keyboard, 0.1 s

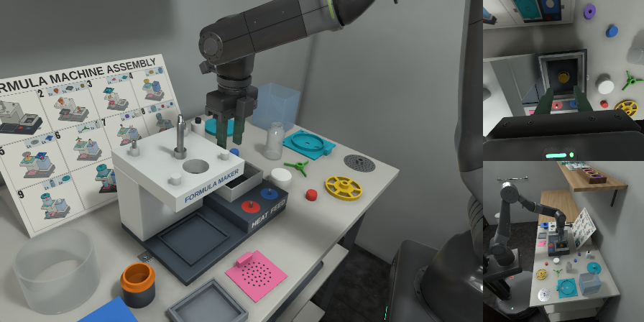R 8 364 641, 1 100 -1, 66 0 75, 40. Base. Camera 516, 5 54 84, 100 -9 0

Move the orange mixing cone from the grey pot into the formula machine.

> a3 r22 s7 e1 z19
